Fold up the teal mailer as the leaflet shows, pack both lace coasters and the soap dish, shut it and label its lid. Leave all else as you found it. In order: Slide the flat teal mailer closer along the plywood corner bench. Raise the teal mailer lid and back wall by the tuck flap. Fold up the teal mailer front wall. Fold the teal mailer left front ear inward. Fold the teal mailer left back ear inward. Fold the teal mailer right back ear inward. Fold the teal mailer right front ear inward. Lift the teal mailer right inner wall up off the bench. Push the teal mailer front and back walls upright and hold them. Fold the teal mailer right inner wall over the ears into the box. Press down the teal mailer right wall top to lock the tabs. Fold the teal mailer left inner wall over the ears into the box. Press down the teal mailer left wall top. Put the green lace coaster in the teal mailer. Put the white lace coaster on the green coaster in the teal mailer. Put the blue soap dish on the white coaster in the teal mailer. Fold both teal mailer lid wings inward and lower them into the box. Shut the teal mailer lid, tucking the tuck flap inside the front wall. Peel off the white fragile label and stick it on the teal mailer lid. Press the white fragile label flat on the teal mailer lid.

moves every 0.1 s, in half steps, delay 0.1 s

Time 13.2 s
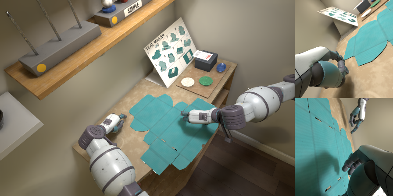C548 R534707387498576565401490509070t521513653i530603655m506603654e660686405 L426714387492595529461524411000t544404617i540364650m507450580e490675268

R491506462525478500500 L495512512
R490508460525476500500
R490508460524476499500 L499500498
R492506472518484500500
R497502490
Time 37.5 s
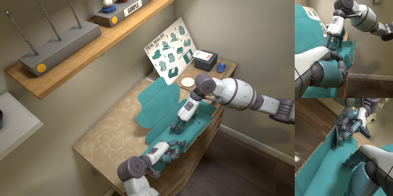C548 R520714385489599510423497436118t523488651i530623656m506630655e644707386 L503712335554584496471514405000t544405617i540364650m507450580e503702215

Rt498504501i503495501m500501499
Ri503497500
Ri503499500 L493500499503496501500i501500500
Ri503501500 L482498487507484505500
Ri503502499 L473498478514474509500
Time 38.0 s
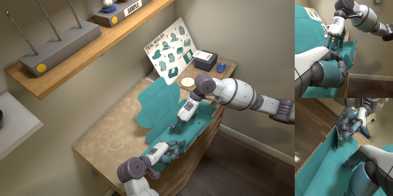C548 R520714385489599510423498436118t523488651i530622656m506631654e644707386 L501711334553585501476516404000t544405617i540364650m507450580e504703211

Ri503503499 L473504474520474512500
Ri502504499 L474510471524480517500
Rt498503500i503505498 L474518471525484518500
Ri503506498 L469520471521484514500
Ri503506498 L466514473510478502500
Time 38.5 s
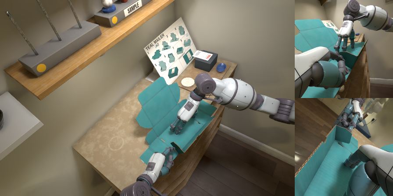C548 R520714385490599510423498437118t522490651i530625655m506631654e644706386 L493714327538588528491534406000t544405617i541364650m507450580e514706191

Rm500499501 L463506477499474489500
Ri502507498 L466498486491474482500
Ri502508497 L469496492485476481500
L472494494484476479500
Ri502507498 L471494497486476478500
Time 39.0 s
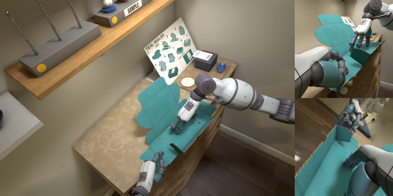C548 R520714385489599510423498436119t522490651i531628654m505631654e644706386 L485713323544584531519525405000t544405617i541364650m507450580e515703185

L471496501486476478500
Ri502507498m501498501 L472498510486474478500
Ri500503499 L469502523489474479500
Ri499499500m502499501 L471506535492474477500
Ri498496501 L471508544493472479500
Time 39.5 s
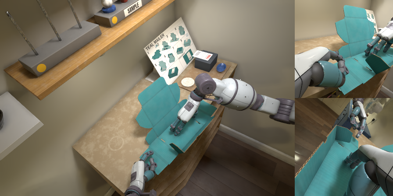C548 R520714385489599511423498436119t522489651i532634652m505630654e645707386 L478711327554577534544508411000t544405617i541364650m507450580e512702189

Ri498496501 L470508547493472479500
Ri499497501 L471508549493472479500
Ri499497502 L479510554494474480500
Rt498503501i500497502 L495508564495476482500
Ri500498501m502499502 L514508565496480484500
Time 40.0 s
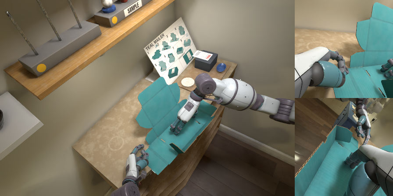C548 R520714385489599511423498436119t522489651i530630653m505630654e645707386 L473712341560567544565492424000t544405617i541364650m507450580e510706200

L534508557497488490500
L543506534497496499500
Ri499499500m502500501 L540502495497504508500
L534498466499510516500
Rt497503500 L532494465500516525500i499500500
